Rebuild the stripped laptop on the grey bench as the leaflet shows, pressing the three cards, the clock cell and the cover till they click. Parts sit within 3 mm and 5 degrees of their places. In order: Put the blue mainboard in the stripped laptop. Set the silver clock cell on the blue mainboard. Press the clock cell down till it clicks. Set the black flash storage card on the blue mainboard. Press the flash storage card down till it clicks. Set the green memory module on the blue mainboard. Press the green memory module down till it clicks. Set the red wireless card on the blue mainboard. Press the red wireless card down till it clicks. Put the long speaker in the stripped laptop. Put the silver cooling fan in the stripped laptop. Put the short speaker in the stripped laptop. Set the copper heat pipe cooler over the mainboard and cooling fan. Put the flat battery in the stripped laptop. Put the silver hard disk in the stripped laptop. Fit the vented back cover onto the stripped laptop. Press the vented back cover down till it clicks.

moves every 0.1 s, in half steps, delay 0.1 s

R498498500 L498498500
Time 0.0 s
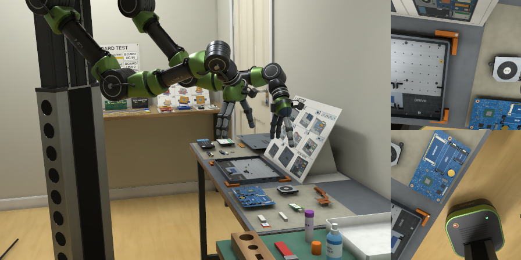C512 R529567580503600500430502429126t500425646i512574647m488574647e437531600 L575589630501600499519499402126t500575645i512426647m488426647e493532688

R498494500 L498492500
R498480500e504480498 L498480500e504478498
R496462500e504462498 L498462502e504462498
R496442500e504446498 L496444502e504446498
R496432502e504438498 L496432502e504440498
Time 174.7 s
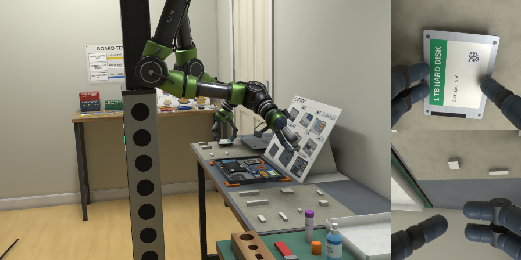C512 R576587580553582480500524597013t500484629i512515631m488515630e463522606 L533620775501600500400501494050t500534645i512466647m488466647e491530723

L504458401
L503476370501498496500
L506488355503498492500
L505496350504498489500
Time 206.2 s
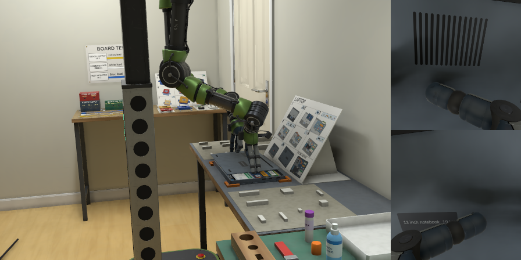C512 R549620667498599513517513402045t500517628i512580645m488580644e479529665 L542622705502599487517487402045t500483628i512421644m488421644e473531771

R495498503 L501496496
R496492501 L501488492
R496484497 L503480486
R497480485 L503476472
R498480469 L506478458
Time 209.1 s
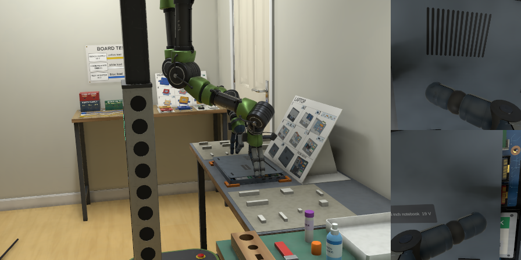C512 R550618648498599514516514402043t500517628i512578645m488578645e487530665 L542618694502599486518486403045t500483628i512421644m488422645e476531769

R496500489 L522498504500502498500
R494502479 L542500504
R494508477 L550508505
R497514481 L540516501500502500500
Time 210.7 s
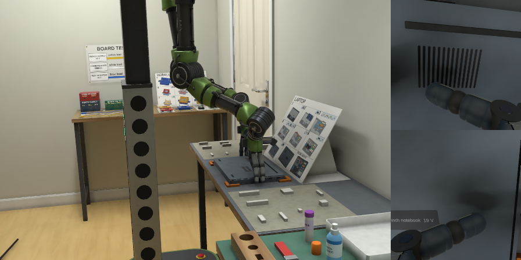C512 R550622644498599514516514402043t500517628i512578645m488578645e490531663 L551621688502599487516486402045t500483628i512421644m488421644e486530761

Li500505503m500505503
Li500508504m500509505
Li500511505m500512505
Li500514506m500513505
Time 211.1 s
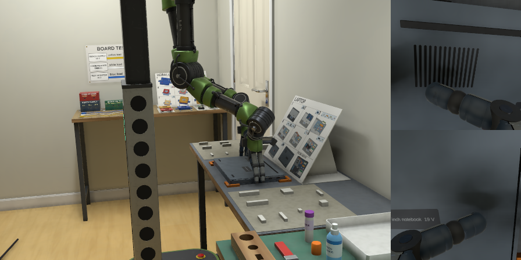C512 R550622644498599514516514402043t500517628i512578645m488578645e490531663 L551621687502599487516487402047t500483628i512419644m488419644e486530760

Li500516506m500511504
hold
hold
L499498496
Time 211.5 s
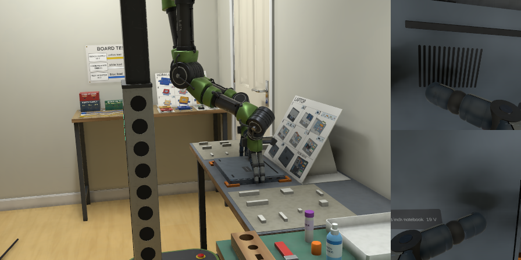C512 R550622644498599514516514402043t500517628i512578645m488578645e490531663 L551621688502599487516487402043t500483628i512423646m488423645e486530760

L498498502
L495500505
L489500506
L475502502i500494497m500495498
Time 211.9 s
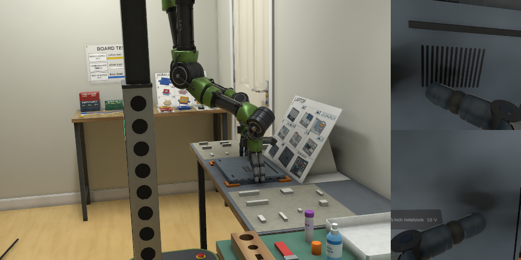C512 R550622644498599514516514402043t500517628i512578645m488578645e490531663 L551621688502599487516487402040t500483628i512426647m488425646e486530761

L460504497i500489495m500491496
L452506493i500486493m500489495
L457504492i500496498m500497499
L469502492i500503502m500503501
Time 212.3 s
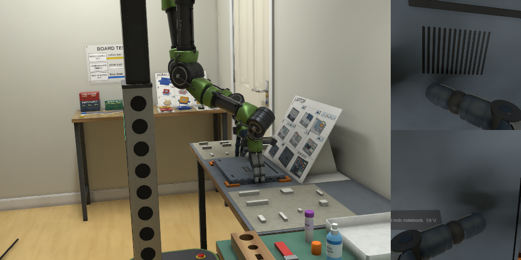C512 R550622644498599514516514402043t500517628i512578645m488578645e490531663 L546621688503599487516486402050t500483628i512415642m488417643e483530763

L483500491i500506503m500505502
hold
L497498493i500503501
hold
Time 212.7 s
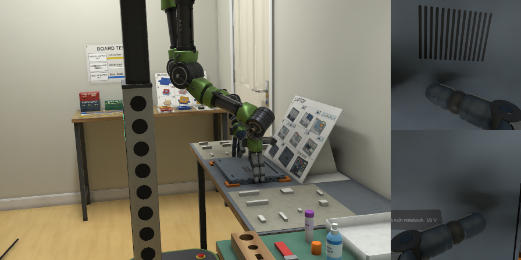C512 R550622644498599514516514402043t500517628i512578645m488578645e490531663 L543622687503599487516486402045t500483628i512421644m488421645e482530763

L500494498
L500492500m500502501
L500492500i500503502
L498494498m500504502
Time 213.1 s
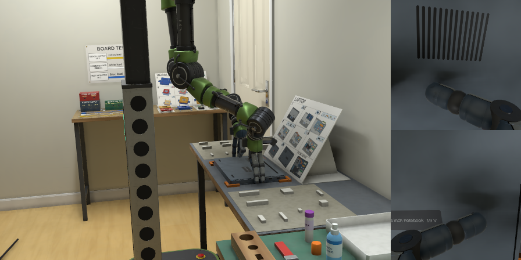C512 R550622644498599514516514402043t500517628i512578645m488578645e490531663 L543621686502599486516486402045t500483628i512421644m488421644e482530763

L499496496i500504502m500504502
L499496494i500505502m500505503
hold
hold
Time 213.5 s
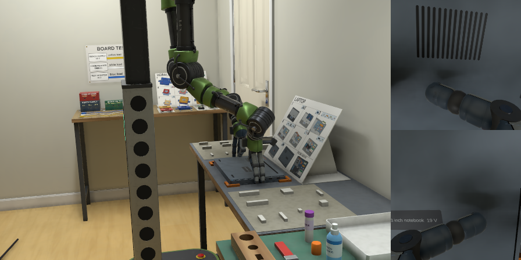C512 R550622644498599514516514402043t500517628i512578645m488578645e490531663 L543621686502599486516486402045t500483628i512421645m488421645e482530763

L499498496
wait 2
L499492506488500498500
L495484515476500496500
L494478521463500493500
L494476523455500492500
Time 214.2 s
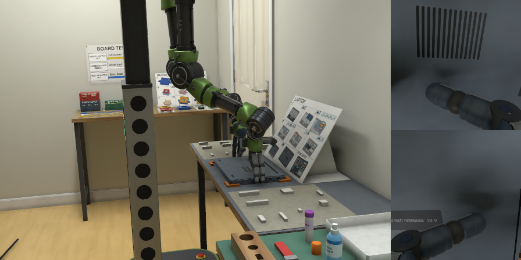C512 R550622644498599514516514402043t500517628i512578645m488578645e490531663 L543620686503598482516482403045t500483628i512422645m488421645e480530765

L494476521453500491500i500498499m500498498
L496478520453500491500i500496498m500493495
L494478519455500492500i500497499m500495496
L497480518457498492500m500499499
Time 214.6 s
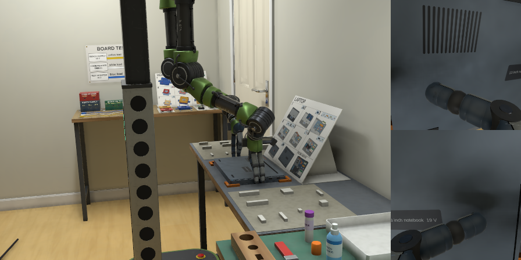C512 R550622644498599514516514402043t500517628i512578645m488578645e490531663 L542616689506591459514459410044t500483628i512422645m488422645e474531770

L498486510469498492500m500502501
L500492502481498494500i500501500
L499496496m500501501
L499498496
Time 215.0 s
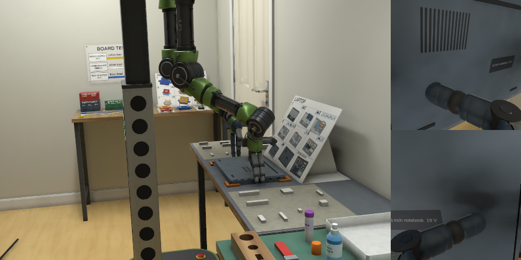C512 R550622644498599514516514402043t500517628i512578645m488578645e490531663 L542614691510582443513442419045t500483628i512421645m488421644e472531771

L498496498
L498494498
L498492500
L498492500i500501501m500501501
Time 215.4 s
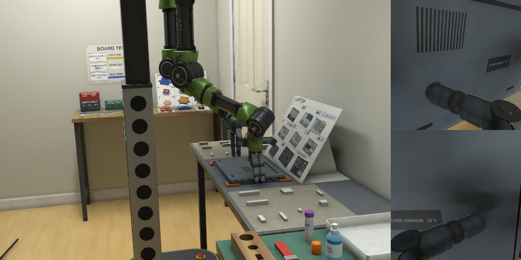C512 R550622644498599514516514402043t500517628i512578645m488578645e490531663 L542613690510581442513441420045t500483628i512421644m488421644e472531771

L498494498i500502502m500502502
L499496496i500503502m500503502
L499498494i500502501m500502501
L499498494i500500499m500500499
